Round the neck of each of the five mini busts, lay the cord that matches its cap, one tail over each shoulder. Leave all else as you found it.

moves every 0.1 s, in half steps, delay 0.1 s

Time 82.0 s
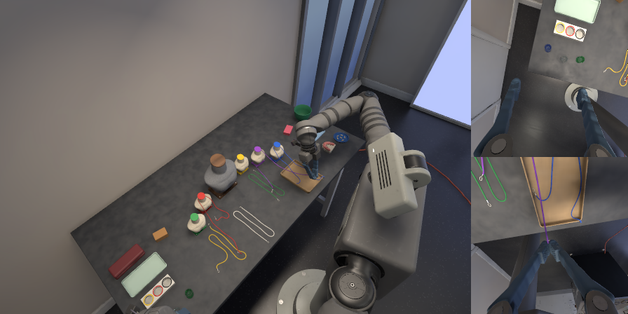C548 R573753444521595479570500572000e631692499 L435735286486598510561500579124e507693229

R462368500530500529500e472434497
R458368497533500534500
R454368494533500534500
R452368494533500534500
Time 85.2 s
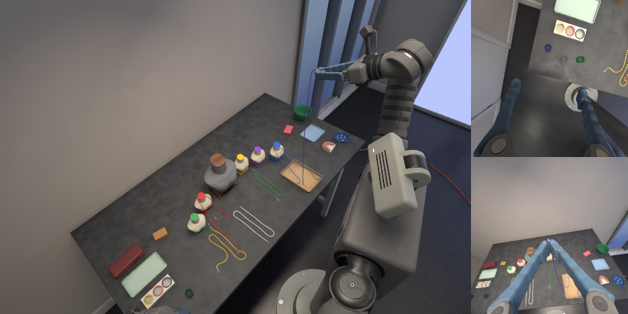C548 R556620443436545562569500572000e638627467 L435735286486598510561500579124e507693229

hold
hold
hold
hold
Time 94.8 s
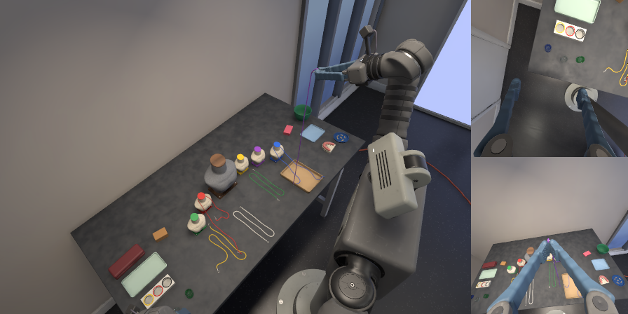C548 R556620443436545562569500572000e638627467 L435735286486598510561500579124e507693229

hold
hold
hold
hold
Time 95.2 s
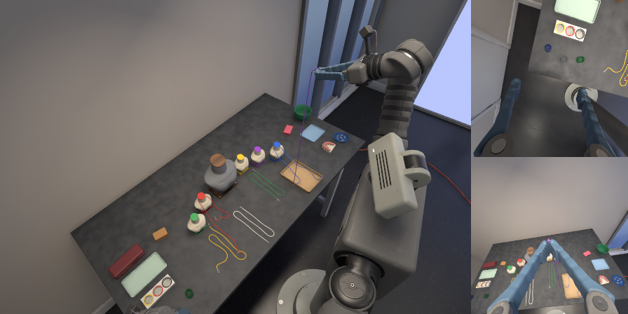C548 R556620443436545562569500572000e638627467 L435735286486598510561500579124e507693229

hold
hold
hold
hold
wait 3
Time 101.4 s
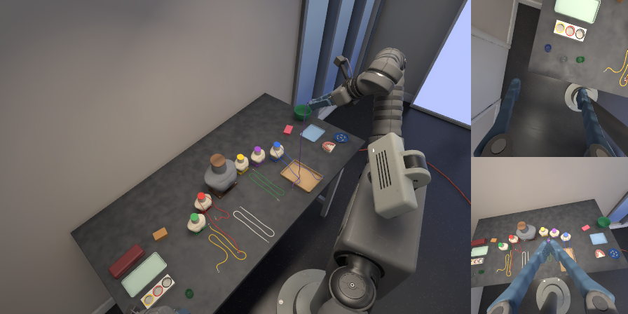C548 R556661443454577544569500572000e628639480 L435735286486598510561500579124e507693229

R504652499469500466500
R504652499469500468500
R504652499469500468500
R504650499469500468500
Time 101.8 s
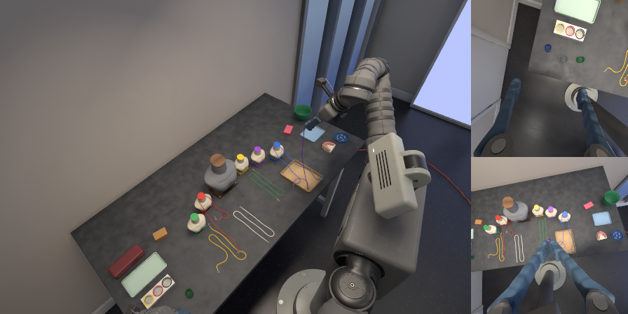C548 R557683443467589532569500572000e622651488 L435735286486598510561500579124e507693229

R504650501469500466500
R502650502469500468500
R499650504468500470500
R497648506476500476500
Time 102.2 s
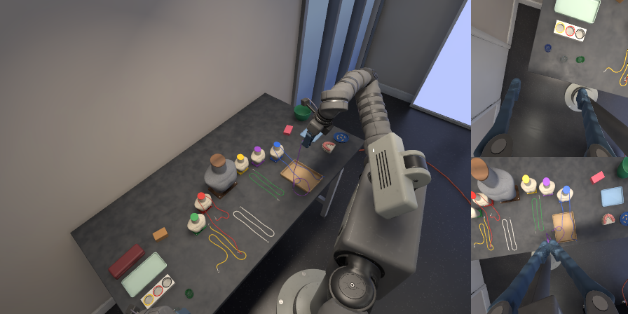C548 R557707444484598516569500572000e619666495 L435735286486598510561500579124e507693229

R495648507483500483500
R492646511488500488500
R487646516488500490500
R477640527488500490500
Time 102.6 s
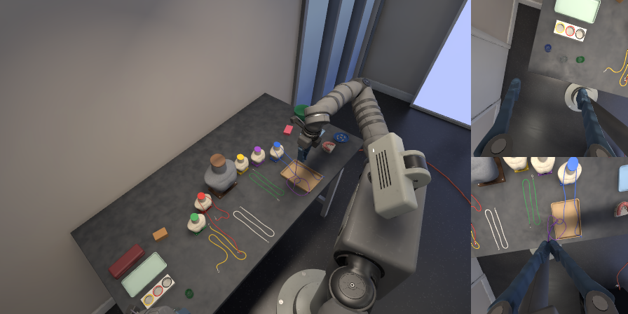C548 R556731445494600507569500572000e619680498 L435735286486598510561500579124e507693229

R463630538489500490500
R439606559500500500500
R418580578512500512500
R400550591521500522500
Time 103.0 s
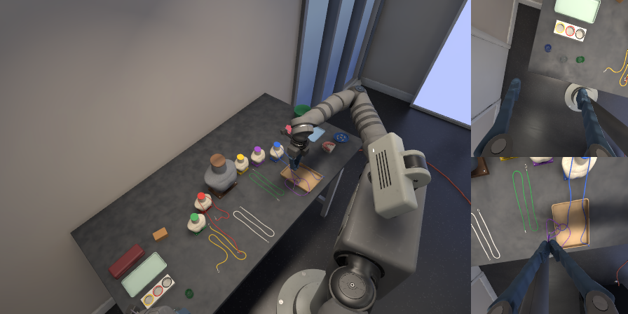C548 R545751455495600505569500572000e618688499 L435735286486598510561500579124e507693229

R390526599522500524500
R386510603522500524500
R383500604522498524500
R385498605524500524500
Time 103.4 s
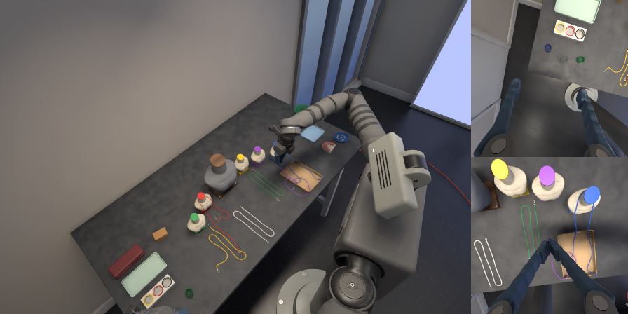C548 R530754469485598515569500572000e613690499 L435735286486598510561500579124e507693229

R386498603522500524500
R391498597519500519500
R398498590
R407498584507500509500
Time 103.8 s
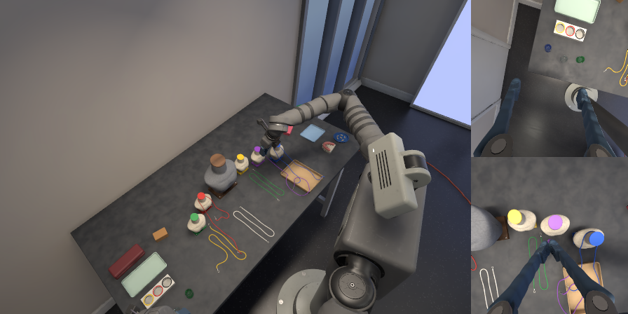C548 R512755485475594524569500572000e607691498 L435735286486598510561500579124e507693229

R416502577
R430516567
R445530562
R468536558
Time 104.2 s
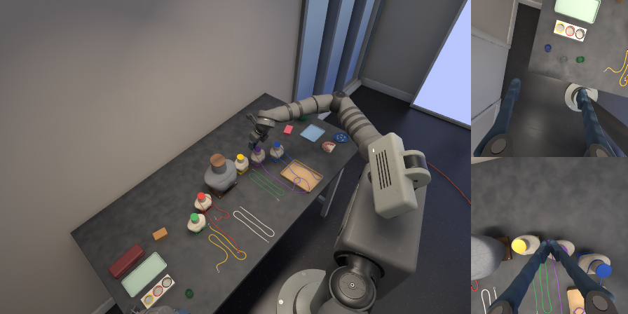C548 R501757497474593525569500572000e599693497 L435735286486598510561500579124e507693229

R493536556
R520530552
R541522547
R559514534502500500500
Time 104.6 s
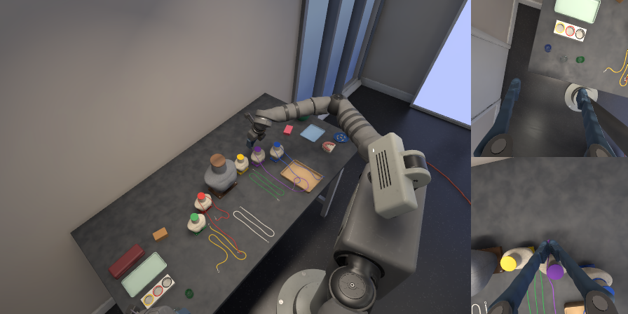C548 R502763505473593526569500572000e602696498 L435735286486598510561500579124e507693229

R570508520
R574504494
R577502474
R577502450
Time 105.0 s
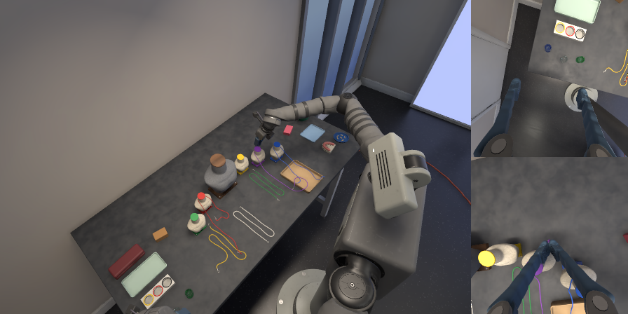C548 R513764506473593526569500572000e614696499 L435735286486598511561500579124e507693229

R580502434498500498500
R585506419491500492500
R590510412486500486500
R592514408479500478500
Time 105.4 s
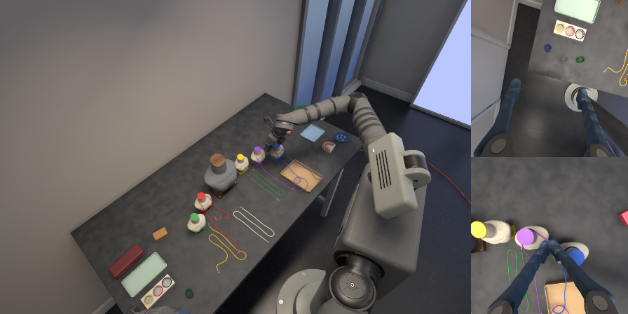C548 R527765494475594524569500572000e624696499 L435735286486598511561500579124e507693229

R592518408478500476500
R588518409476500476500
R586518411476500476500
R583518415478500476500
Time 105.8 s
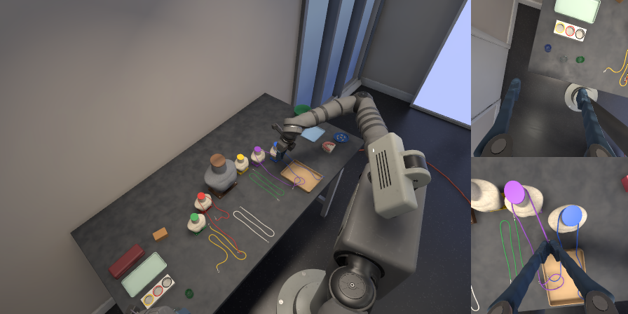C548 R543768478489599510569500572000e628696499 L435735286486598511561500579124e507693229

R581516418478500476500
R578516422480500476500
R575516425479500478500
R571516427479500478500
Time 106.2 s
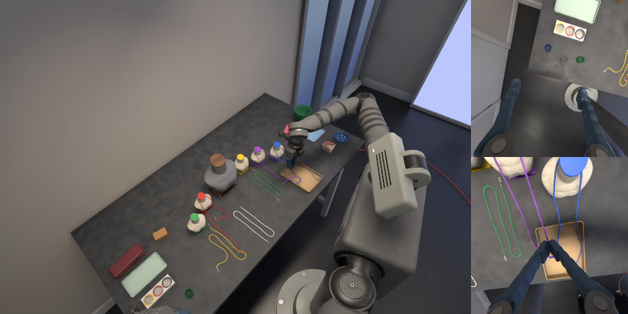C548 R554770466499600501569500572000e631697499 L435735286486598511561500579124e507693229

R569514428481500479500
R566512432481500481500
R563512436483500481500
R563512438483500483500
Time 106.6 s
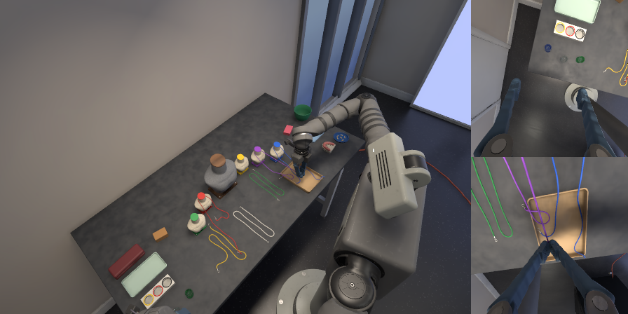C548 R565772455510599491569500572000e632698499 L435735286486598511561500579124e507693229

R561512439483500483500
R557512440485500483500
R554512444485500483500
R549512449486500486500
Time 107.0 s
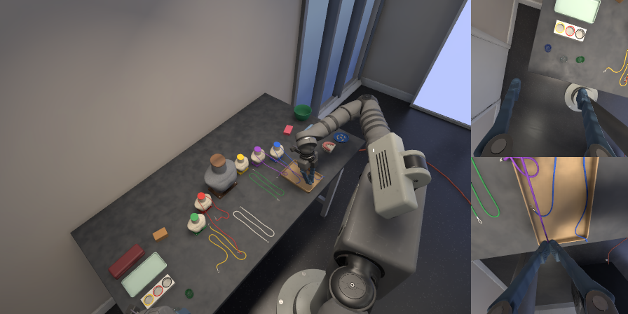C548 R574774445519596482569500572000e634700498 L435735286486598511561500579124e507693229

R542516456486500488500
R520520479
R498524500495500495500
R488518510
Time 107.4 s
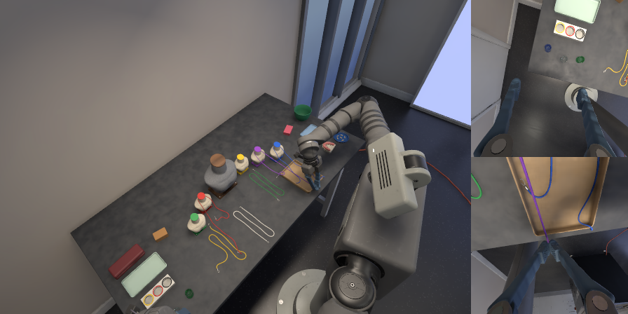C548 R579777441525594476569500572000e633701498 L435735286486598510561500579124e507693229

hold
hold
hold
hold
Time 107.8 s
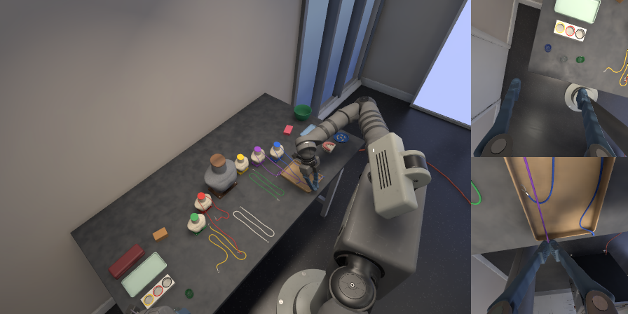C548 R578779442525594476569500572000e632702498 L435735286486598510561500579124e507693229

hold
hold
hold
hold
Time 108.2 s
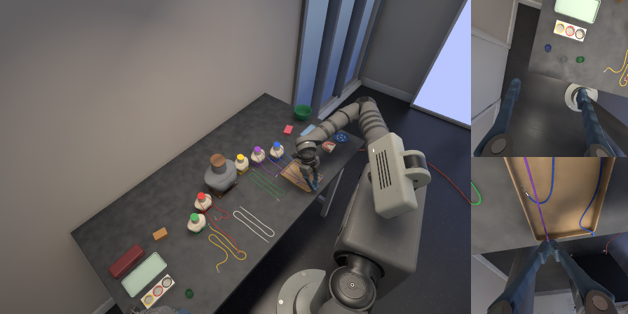C548 R578779442525594476569500572000e633702498 L435735286486598510561500579124e507693229

hold
hold
hold
hold
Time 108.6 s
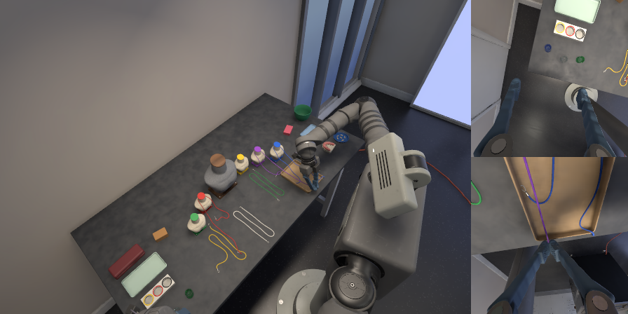C548 R578779442525594476569500572000e633702498 L435735286486598510561500579124e507693229

hold
hold
hold
hold
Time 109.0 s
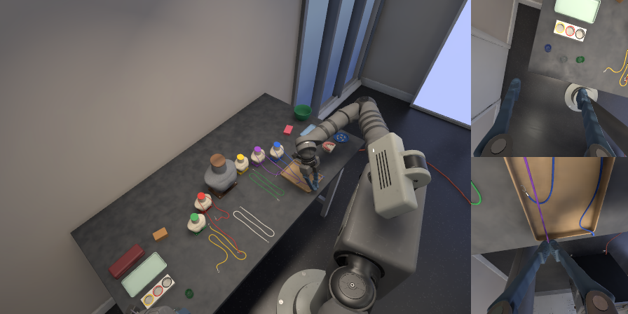C548 R578779442525594476569500572000e633702498 L435735286486598510561500579124e507693229

hold
hold
hold
hold
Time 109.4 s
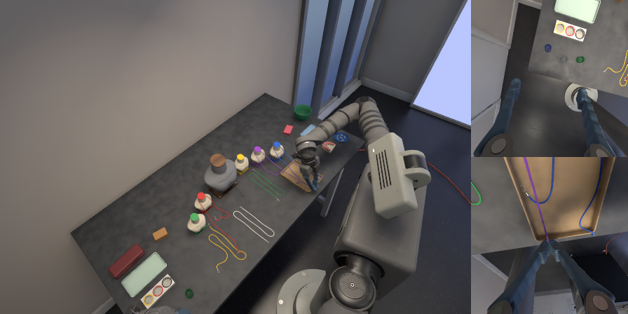C548 R578779442525594476569500572000e633702498 L435735286486598510561500579124e507693229

hold
hold
hold
hold
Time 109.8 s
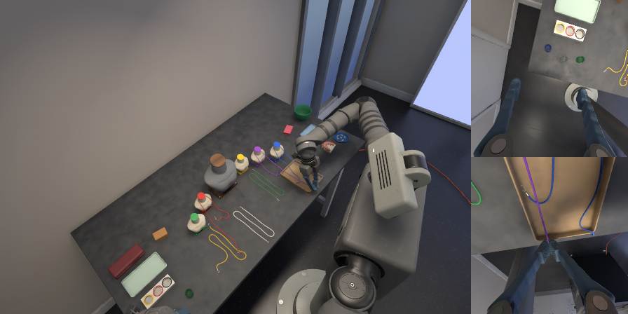C548 R578779442525594476569500572000e633702498 L435735286486598510561500579124e507693229

hold
hold
hold
hold
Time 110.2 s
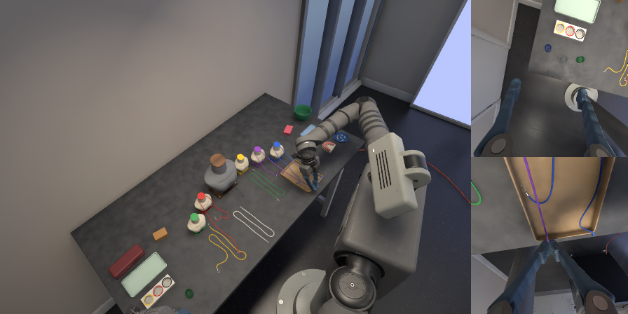C548 R578779442525594476569500572000e633702498 L435735286486598510561500579124e507693229

hold
hold
hold
hold
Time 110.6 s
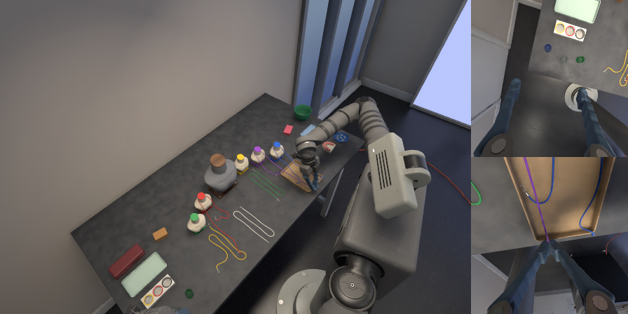C548 R578779442525594476569500572000e633702498 L435735286486598510561500579124e507693229

hold
hold
hold
hold
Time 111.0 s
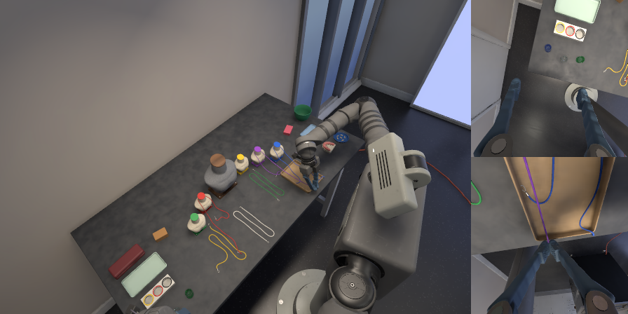C548 R578779442525594476569500572000e633702498 L435735286486598510561500579124e507693229

hold
hold
hold
hold
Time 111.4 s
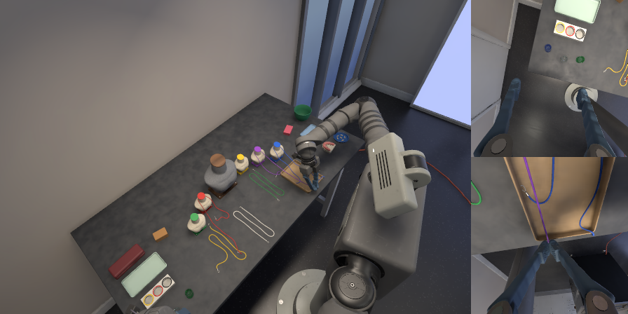C548 R578779442525594476569500572000e633702498 L435735286486598510561500579124e507693229

hold
hold
hold
hold
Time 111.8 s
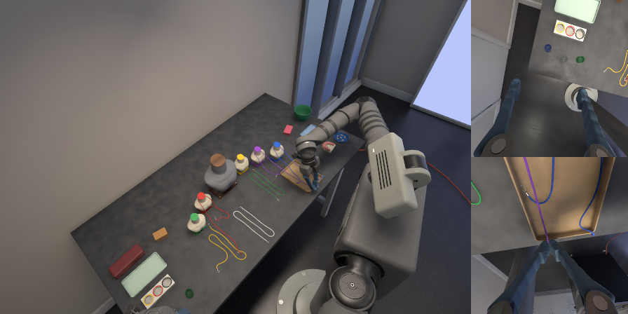C548 R578779442525594476569500572000e633702498 L435735286486598510561500579124e507693229

hold
hold
hold
hold
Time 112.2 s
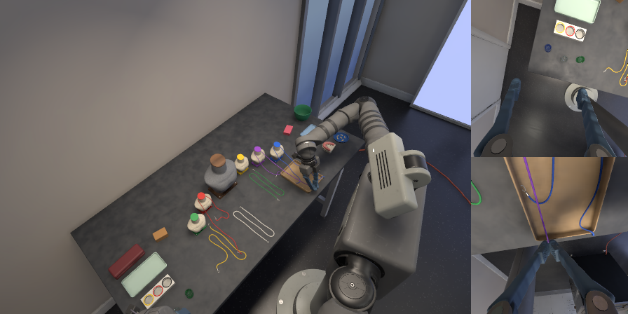C548 R578779442525594476569500572000e633702498 L435735286486598510561500579124e507693229

hold
hold
hold
hold
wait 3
